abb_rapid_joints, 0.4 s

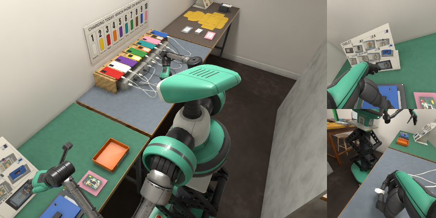R joints 88 65 -102 42 126 -109 -109, 368 -539 48, -42 -3 -91, -5 100 -2, 2, tips 18 34 106, 18 58 108, 6 45 62, -10 43 56, -22 42 51. L joints 6 54 33 124 53 -96 36, 436 428 203, 7 -16 -98, -91 -42 0, 96, tips 15 12 123, 21 -106 124, 4 -106 125, -13 -107 122, -28 -104 102. Torso joints 227. Base. Camera -68 575 1014, 27 -64 -72, -89 -45 6
T_ROB_R: MoveAbsJ [87.9,65.5,-101.9,41.6,126.0,-109.3,-109.1], vmax, fine, tool0;
T_ROB_R: g_MoveTo 1.8;
T_ROB_R: Set_thumb [17.7,34.4,105.7];
T_ROB_R: Set_index [18.4,57.5,107.8];
T_ROB_R: Set_middle [6.5,45.0,62.3];
T_ROB_R: Set_ring [-9.9,43.0,55.9];
T_ROB_R: Set_little [-21.8,42.0,51.1];
T_ROB_L: MoveAbsJ [5.7,53.8,32.8,124.3,53.3,-96.1,36.4], vmax, fine, tool0;
T_ROB_L: g_MoveTo 96.0;
T_ROB_L: Set_thumb [15.1,12.0,123.1];
T_ROB_L: Set_index [21.1,-105.7,124.2];
T_ROB_L: Set_middle [4.0,-106.2,125.3];
T_ROB_L: Set_ring [-12.5,-106.9,121.5];
T_ROB_L: Set_little [-28.1,-104.4,102.2];
Set_torso [227.3];
Set_base [0.0,0.0,0.0];

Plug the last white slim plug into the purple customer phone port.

T_ROB_R: MoveAbsJ [89.8,66.1,-98.5,37.1,133.0,-104.0,-90.0], vmax, fine, tool0;
T_ROB_R: g_MoveTo 0.0;
T_ROB_R: Set_thumb [18.7,41.4,101.7];
T_ROB_R: Set_index [20.4,49.5,102.8];
T_ROB_R: Set_middle [6.5,45.0,62.2];
T_ROB_R: Set_ring [-10.0,43.3,55.6];
T_ROB_R: Set_little [-21.5,42.0,51.2];
T_ROB_L: MoveAbsJ [5.6,53.7,32.8,124.4,53.3,-96.2,36.4], vmax, fine, tool0;
